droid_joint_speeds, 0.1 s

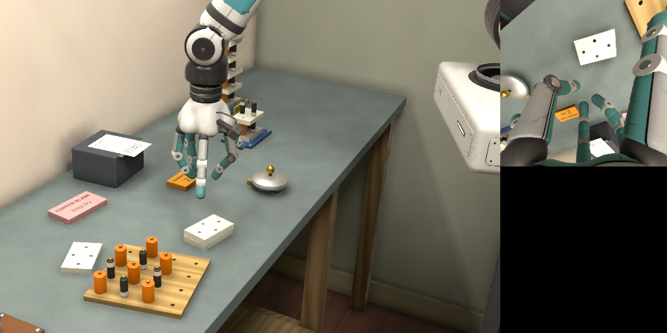R joints 4 43 104 -2 33 11, 586 -42 108, 0 -2 -100, 97 -23 1, 28, tips 0 -23 146, 113 -37 129, 13 18 147, -13 18 146, -112 -36 130. Torso joints 778. Camera 437 1116 673, 5 -90 -43, -100 -8 5

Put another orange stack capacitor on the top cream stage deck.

[-0.41, 0.11, -0.17, 0.09, 0.07, 0.25, 0.82, 0.000, 0.000, 0.000, 0.000, 0.000, 0.000, 0.000, 0.000, 0.000, 0.000, 0.000, 0.000, 0.000, 0.000, 0.000, 0.000]
